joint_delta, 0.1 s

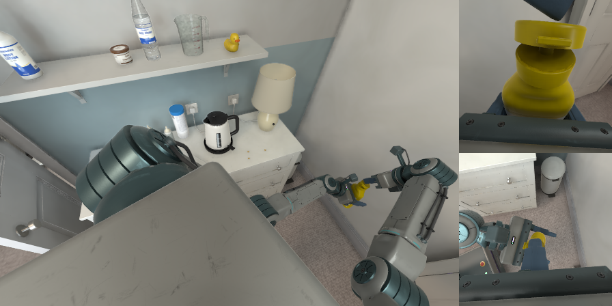R joints 46 -17 54 10 -87 -58, 752 27 1007, 15 40 -91, 94 -35 0, 0. L joints 29 -10 47 56 -33 -76, 776 3 879, 70 -58 -42, -64 -77 0, 67. Torso joints 916. Camera 101 63 1621, 37 51 -78, 81 -58 0

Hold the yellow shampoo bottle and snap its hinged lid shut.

R486494510493503500501 L498500507490497510492
